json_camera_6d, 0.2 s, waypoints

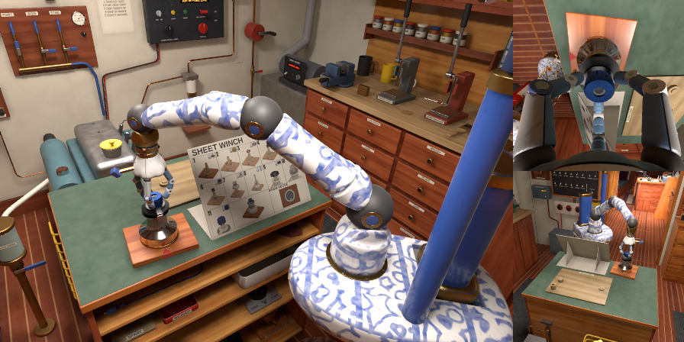R -300 78 1034, -4 85 53, -4 -53 84, 51, tips 0 -33 147, 29 17 146, -29 17 147. Base. Camera 793, 3 -85 -53
{"arm": {"position": [-0.300, 0.078, 1.034], "rotation": [-0.998, -0.007, -0.056, -0.044, -0.533, 0.845], "gripper": 0.051, "thumb": [0.000, -0.033, 0.147], "index": [0.029, 0.017, 0.146], "middle": [-0.029, 0.017, 0.147]}, "base": [0.000, 0.000, 0.000]}

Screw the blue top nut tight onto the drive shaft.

{"arm": {"position": [-0.300, 0.078, 1.034], "rotation": [-0.596, 0.404, -0.694, -0.802, -0.342, 0.489], "gripper": 0.051, "thumb": [0.000, -0.033, 0.147], "index": [0.029, 0.017, 0.147], "middle": [-0.028, 0.018, 0.147]}, "base": [0.001, 0.000, 0.000]}
